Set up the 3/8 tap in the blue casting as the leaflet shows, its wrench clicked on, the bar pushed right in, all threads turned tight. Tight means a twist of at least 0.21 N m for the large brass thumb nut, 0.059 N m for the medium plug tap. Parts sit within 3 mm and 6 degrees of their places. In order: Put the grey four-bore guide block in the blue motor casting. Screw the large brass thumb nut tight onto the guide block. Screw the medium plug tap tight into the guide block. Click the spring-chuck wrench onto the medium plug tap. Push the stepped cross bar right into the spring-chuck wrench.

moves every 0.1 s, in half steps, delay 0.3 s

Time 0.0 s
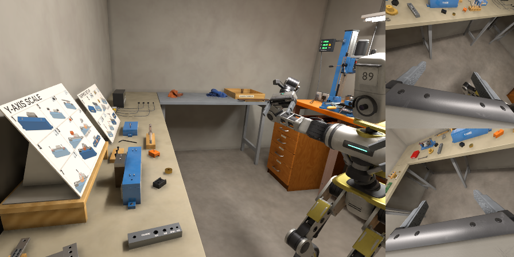C518 R599559506450560438438526574110e632578590 L627557390435567537542492590110e706575351

hold
R500498500 L500498500
R500490500e500490500 L500490500e500490500
R500478500e501478502 L500478500e500478500
R500468500e501466502 L500468500e502466499
R500460500e500460500 L500460500e500460500
R500452500e496454498 L500452500e498454501
R500444500e488450494 L500446500e494450502
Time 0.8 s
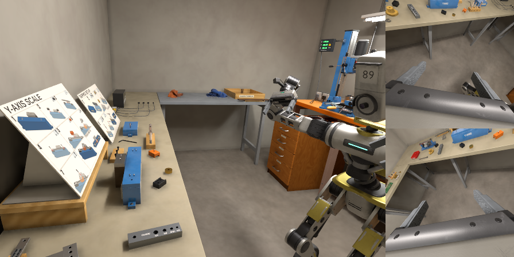C518 R599556506450560438438526574110e632575590 L627554390435567537542492590110e706573351

R500450500e493454498 L500450500e496454501
R500456500e499456498 L500454500e498456501
R500458500e500458500 L500458500e500458500
R500462500e503460500 L500462500e503460500
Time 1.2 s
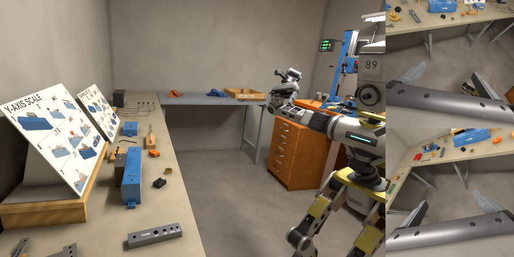C518 R599545506450560438438526574110e630565589 L627544390435567536542492590110e705563351

R500462500e501460502 L500462500e502460499
R500458500e500458500 L500458500e500458500
R500456500e500456500 L500456500e500458500
R500458500e501458502 L500458500e500458500
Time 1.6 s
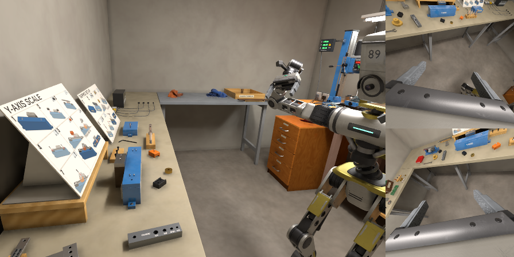C518 R599536506450560438438526574110e630556589 L627534390435567536542492590110e705553351

R500460500e501458502 L500460500e500458500
R500458500e500458500 L500458500e500458500
R500458500e501458502 L500458500e502458499
R500458500e500456500 L500456500e500456500
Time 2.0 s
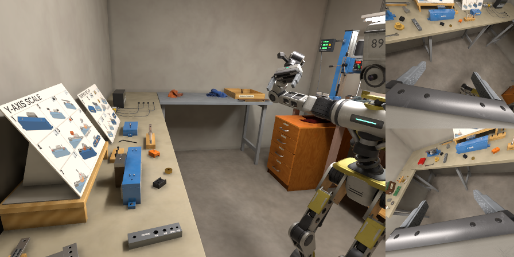C518 R599526506450560438438526574110e630546589 L627525390435567537542492590110e705544351

R500458500e500458500 L500458500e500456500
R500458500e500458500 L500458500e500458500
R500460500e503458500 L500460500e502460499
R500466500e509460505 L500466500e504462499
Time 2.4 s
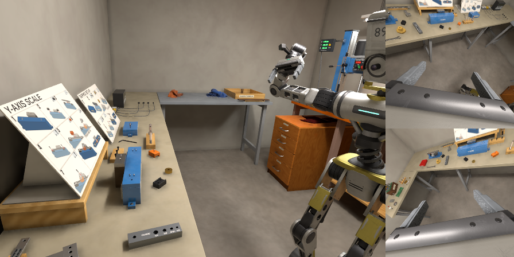C518 R599517506450560438438526574110e630537589 L627515390435567536542492590110e705534351

R500476500e512470506 L500476500e507470500
R500486500e507484502 L500488500e504484499
R500496500
hold
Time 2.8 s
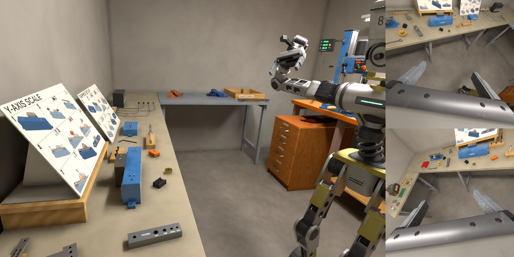C518 R599508506450560438438526574110e631528590 L627507390435567537542492590110e706525351

hold
hold
B501500499
B505500494
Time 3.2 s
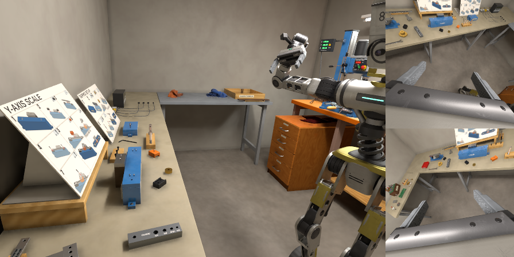C518 R599507506450560438438526574110e632526590 L627505390435567536542492590110e706523351

B511500486
B517500477
B523499470
R498500501 B528499463
B533499456
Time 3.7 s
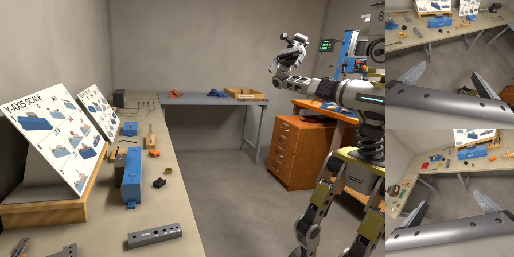C518 R598506508448560439440526576110e632526591 L624505391436567538544492589110e702523350

L497500500 B538498449
B543498443
L497500502 B547497438
B551497434
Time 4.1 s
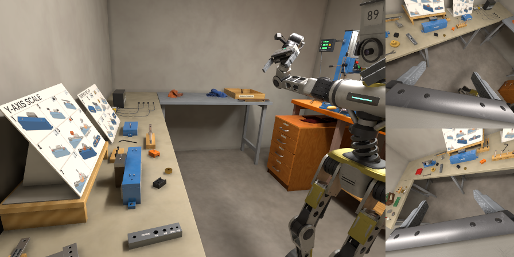C518 R591507514442560445449526582110e634526593 L603505395440567545554492584110e676523346

B554497429
L498500501 B556496425
R501500502 B558495423
B560495421
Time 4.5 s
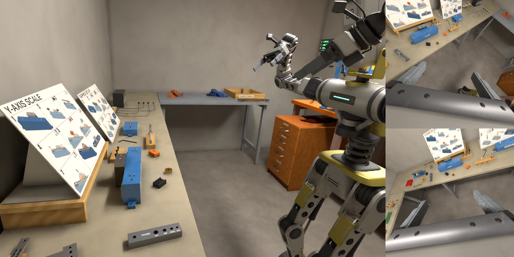C518 R580506526432560457465526590110e638526596 L570505407450567555569492572110e632523345

L500500503 B561496420
B561496419
B561495419
B560495420
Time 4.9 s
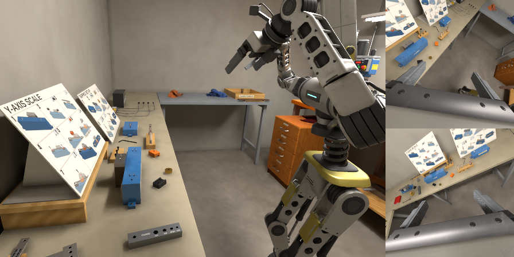C518 R570506545424560474487526596110e643526598 L532505432464567566584492554110e578523357

B559496422
B557496425
B554496428
B551497432
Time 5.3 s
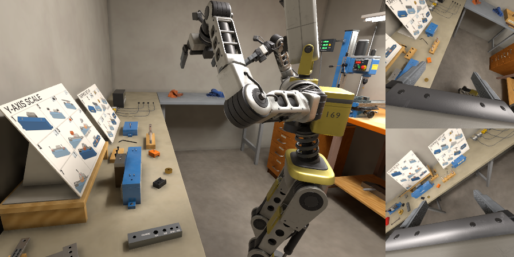C518 R565507566420560494512526596110e649526600 L500505466482567572595492531110e525523382

B548497436
B544498441
R500500500 B540498447
B535499454
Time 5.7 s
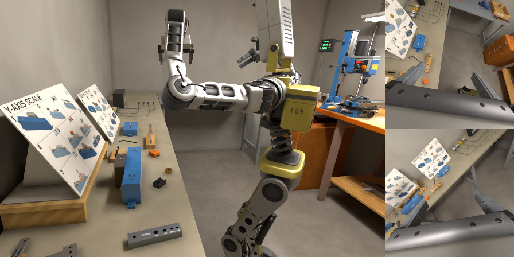C518 R565507586421560512533526591110e654526600 L479505503499567574599492509110e485523415

L500498497 B530499461
B524499468
B519499475
R500500500 B513500483
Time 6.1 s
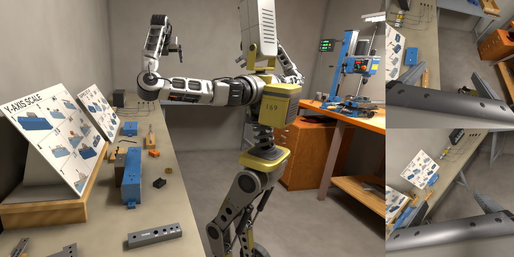C518 R568507600424560525547526584110e658526599 L469505533511567574599492493110e460523445

R499500498 L500500497 B507500491
B502500498
B500500504
B500500510
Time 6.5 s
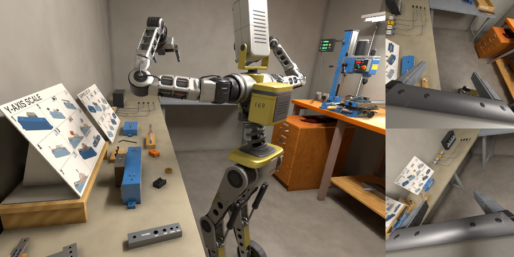C518 R570507607426560531554526580110e660526598 L466505548517567572598492485110e450523461

R498500501 B501500515
B502500519
B503500524
L499500498 B503500529
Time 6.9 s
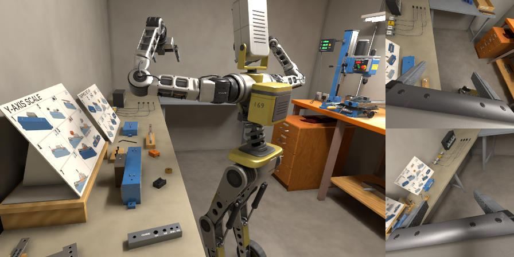C518 R569507607426560530553526581110e658526600 L465505546516567573599492485110e451523460

R497500500 L499500498 B503500534
B503500539
B503501543
B504501547
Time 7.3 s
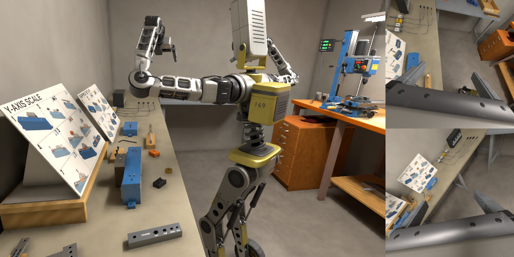C518 R560507607424560525547526584110e650526606 L461505539511567574599492493110e453523452

B505500552
B505500556
L500500500 B505500559
B505500563
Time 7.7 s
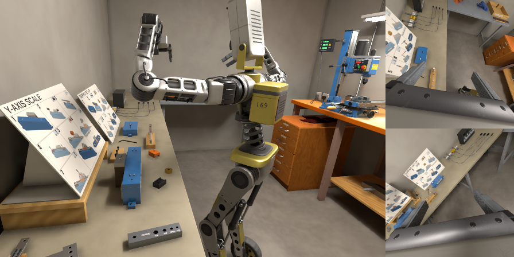C518 R545507605421560514536526590110e634526617 L456505525501567575600492506110e460523437

B505500566
B506501569
B506501572
B506500575
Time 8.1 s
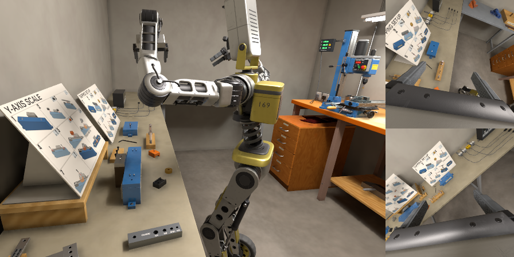C518 R524507600420560500519526595110e610526628 L452505505487567573597492524110e472523419

L502500499 B506500577
R500500500 B507501579
B507501580
B507500582
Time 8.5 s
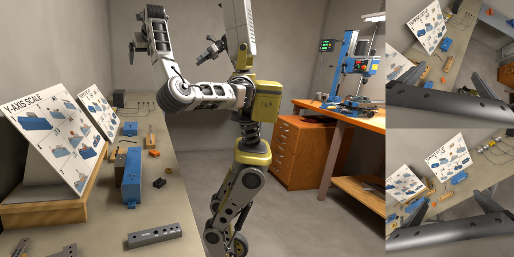C518 R502507589422560482497526597110e579526635 L452505480471567569589492545110e490523400

B507500583
B507501584
B507501584
B507501584
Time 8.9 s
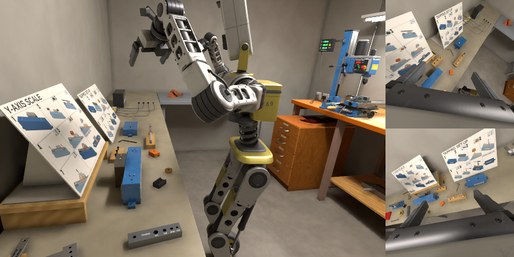C518 R480507570429560463474526593110e544526634 L459505452455567560575492565110e516523385

B507500584
L500500500 B507500584
B507501584
B507501582
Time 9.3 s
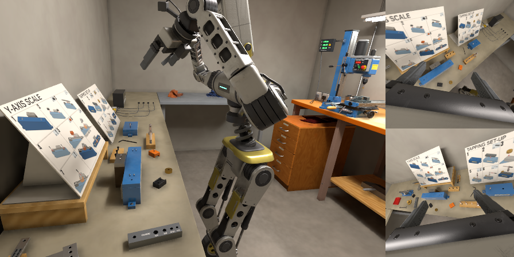C518 R463507546441560446450526583110e508526624 L473505427441567546556492583110e545523376

B506501580
B506500579
B506500578
B506500575
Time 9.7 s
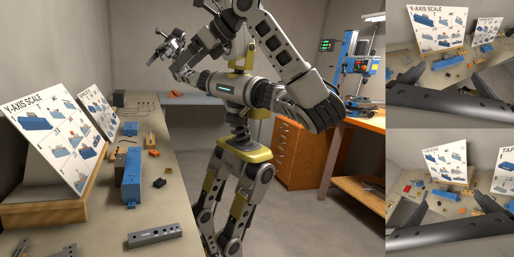C518 R452507518457560433431526567110e476526605 L493505405431567529533492594110e576523375

B506501572
B506501569
B506500567
B505500564
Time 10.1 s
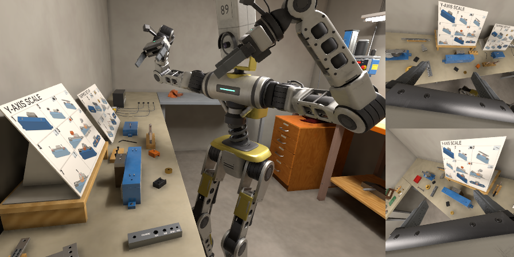C518 R450507491474560424417526549110e452526581 L516505391426567512509492599110e604523382

B505500560
B505500556
B505500552
R498500501 L497500500 B504500548
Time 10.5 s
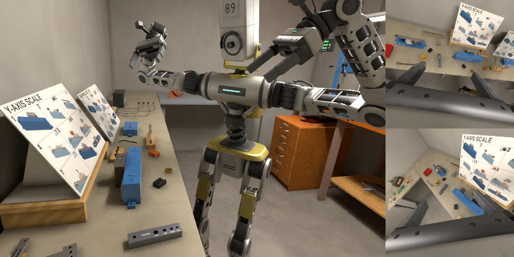C518 R453507467490560421408526530110e436526556 L538505384426567497488492599110e626523393

B503500543
B503500539
B503501535
R500500500 B503501530
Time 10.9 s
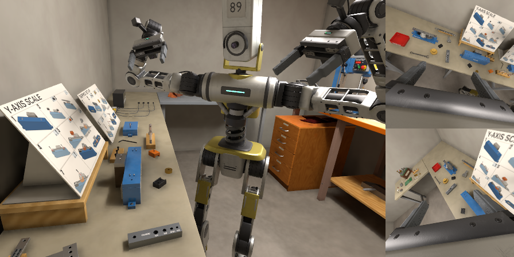C518 R458507449504560420405526515110e427526534 L556505381427567484472492596110e641523404

L500500500 B502500525
B501499520
B501500515
R498500501 L497500500 B501500510
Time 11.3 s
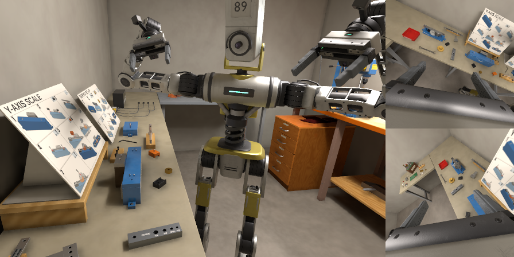C518 R464507438512560421403526505110e424526519 L569505381429567477462492592110e651523413

B501500505
R498500501
hold
L501500502
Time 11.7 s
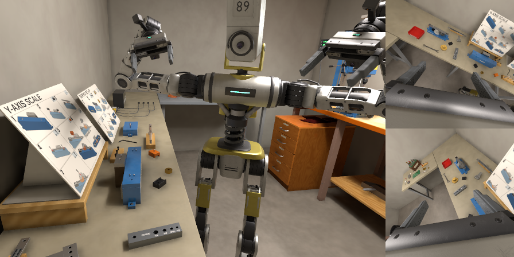C518 R467507433516560422403526500110e423526512 L574505381430567473457492590110e654523417

hold
hold
hold
R499500498
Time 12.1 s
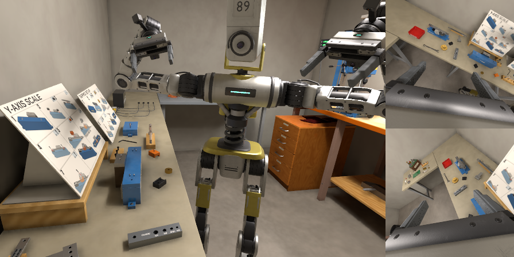C518 R467507433516560422403526500110e423526512 L574505381431567473457492590110e655523417

R500502493502502496500
R500504480507504492500
R499506466510504487500
R496512452515508483500
R497518440520512480500
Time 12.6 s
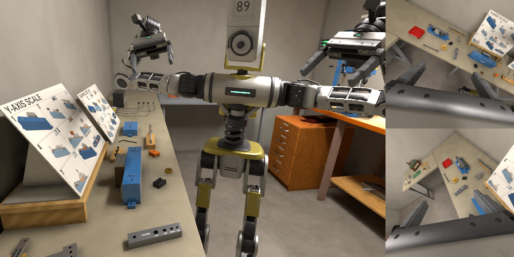C518 R466507432517560422404528501110e423526512 L574505381431567473457492590110e655523417

R500528427526514478500
R504540416529518478500e500480427
R508554408533524480500
R511566406535528483500
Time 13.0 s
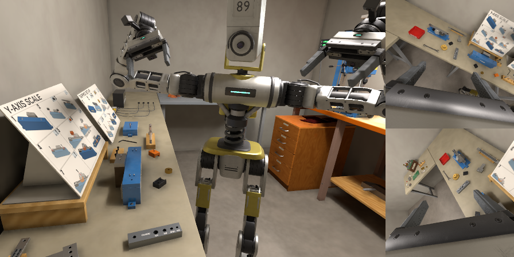C518 R466510420520568429409540512110e421523501 L574505381431567473457492590110e655523417

R515582405537530486500
R519596407538534494500e527492401
R521606413537538499500e537488401
R522610423535538506500e544496403
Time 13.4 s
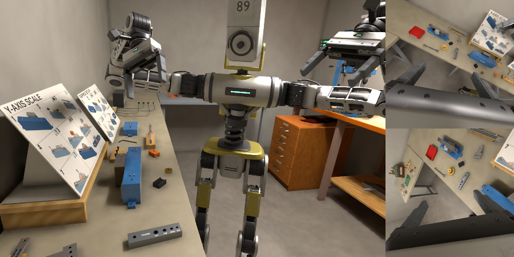C518 R468523400520581446420546539110e422519482 L574505381431567473457492590110e655523417

R522612433531538511500e549502409
R519610443525536516500e552506417
R516602455520534520500e554510426
R513592465515530523500e554510436
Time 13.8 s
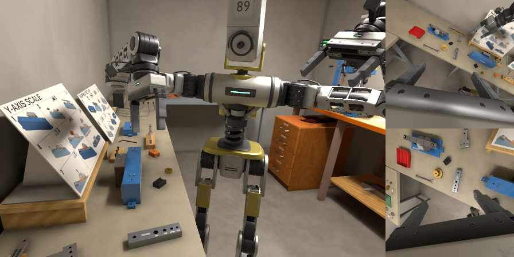C518 R473547382507594467436529571110e430518460 L574505381431567473457492590110e655523417

R511580471511526524500e553512444
R507564477507522522500e547508456
R507550482502518519500
R505538486499514516500
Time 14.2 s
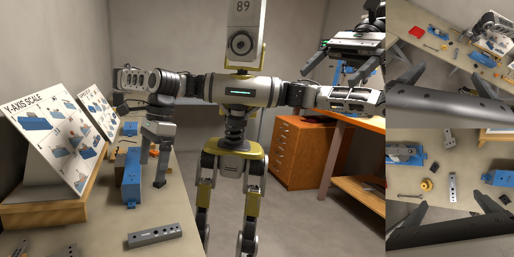C518 R476569372485597483453508588110e442519443 L574505381431567473457492590110e655523417

R504526492500508513500
R502512496500504507500
hold
hold
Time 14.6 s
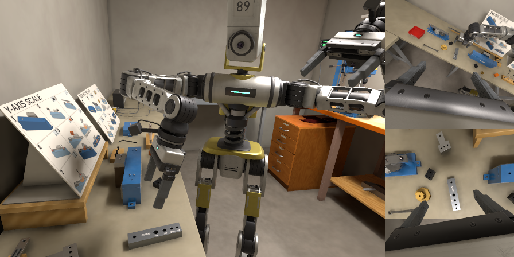C518 R477579369470595488464501593110e451522435 L574505381431567473457492590110e655523417

R504530502499500498460
R507560502499500498460
R503578500500500500460
R499580498500500500478
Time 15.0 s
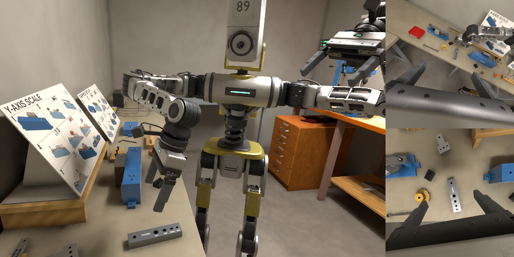C518 R477581368468594488465500594109e453522433 L574505381431567473457492590110e655523417

R494570499
R494552499
R497526500
R500508500
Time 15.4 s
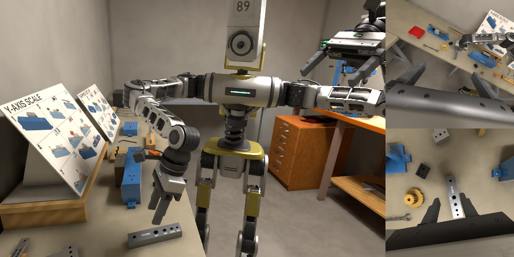C518 R478598369468594488465500594047e454530432 L574505381431567473457492590110e655523417

hold
hold
R503516508
R507532515
R504538512
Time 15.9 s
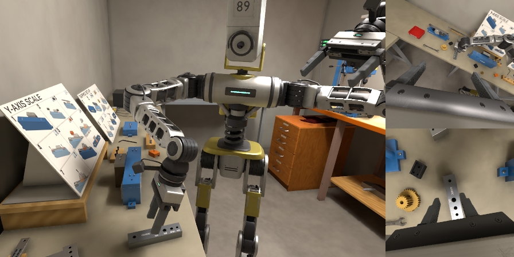C518 R477603368468594488465500594047e454534432 L574505381431567473457492590110e655523417

R501536504
R501534502e511510491
R502530499e509508495
R502518499
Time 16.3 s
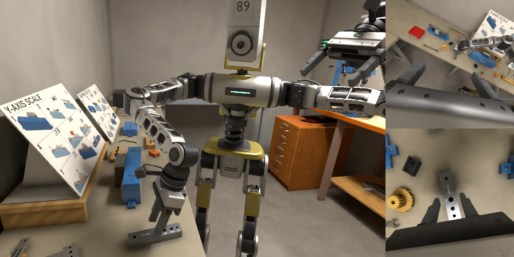C518 R478608370468594488465500594047e454536433 L574505381431567473457492590110e655523417

R500506500
hold
R500500500501500502460
R500500500501500502460
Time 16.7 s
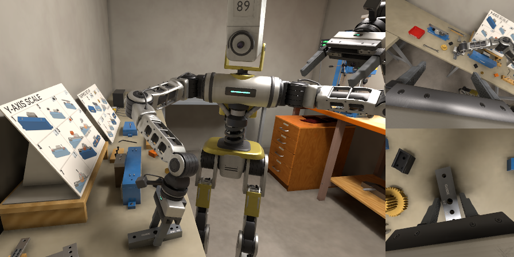C518 R478615371468594488465500594047e456538432 L574505381431567473457492590110e655523417

R500500500500500500460
R500500500499500498490
R500500500500500500490
R500500500500500500490
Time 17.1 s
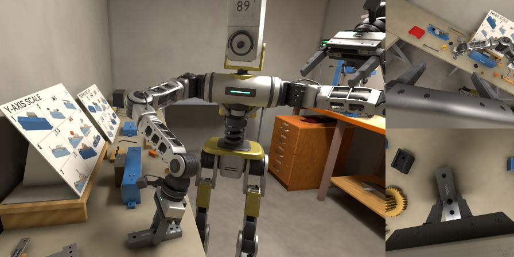C518 R478615371468594488465499594033e456539432 L574505381431567473457492590110e655523418

hold
hold
hold
hold
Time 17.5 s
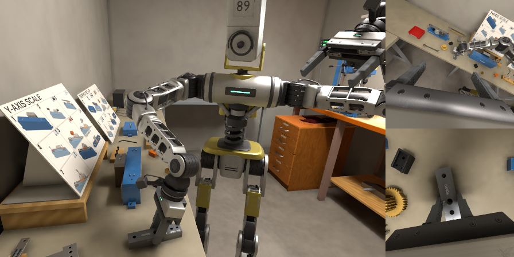C518 R478615371468594488465500594034e456539432 L574505381431567473457492590110e655523418

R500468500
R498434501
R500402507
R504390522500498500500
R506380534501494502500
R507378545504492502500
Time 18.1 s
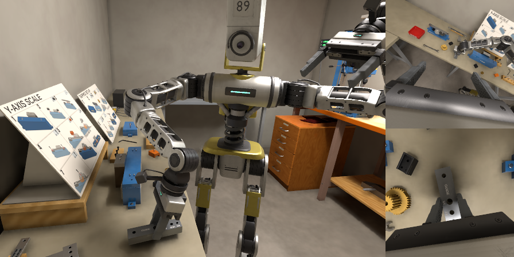C518 R478609371468594488465500594034e454535433 L574505381431567473457492590110e655523417

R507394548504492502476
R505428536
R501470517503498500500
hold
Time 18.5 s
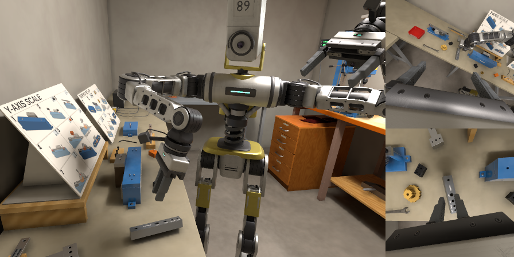C518 R479583378468594488461499592024e448523437 L574505381431567473457492590110e655523417

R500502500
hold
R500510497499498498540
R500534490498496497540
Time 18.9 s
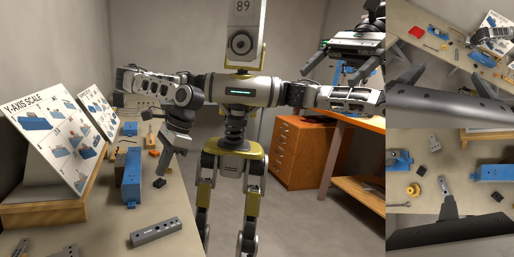C518 R479574382468594488459498591000e446519440 L574505381431567473457492590110e655523418

R501562482498492497540
R502586476496488498518
R502596473497486500500
R500590477498488501500
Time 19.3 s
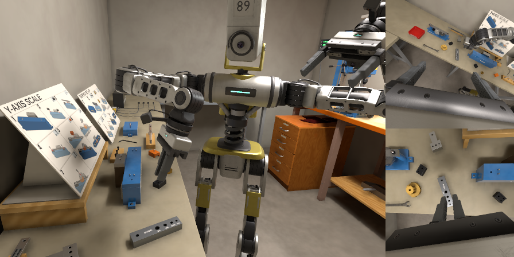C518 R480577381469594487458499591030e446520439 L574505381431567473457492590110e655523418

R497574482498492501500
R493556488
R491536492500498500500
R495516496
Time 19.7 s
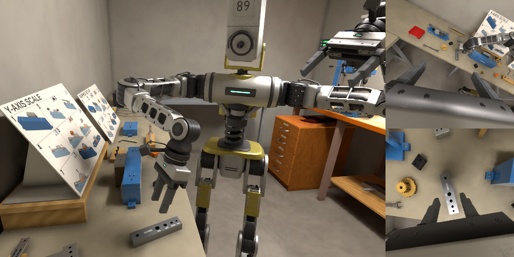C518 R480597376471594483450500586048e448530437 L574505381431567473457492590110e655523417

hold
hold
R502520499
R502540499
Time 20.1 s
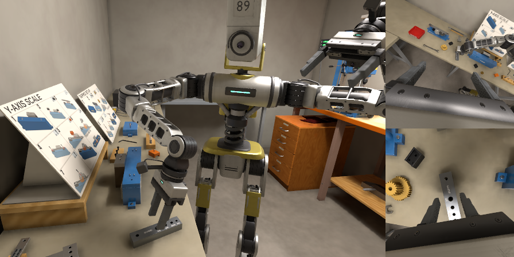C518 R478605374471594482448500585048e449534437 L574505381431567473457492590110e655523417

R501544502
R500536500
R500522500
hold
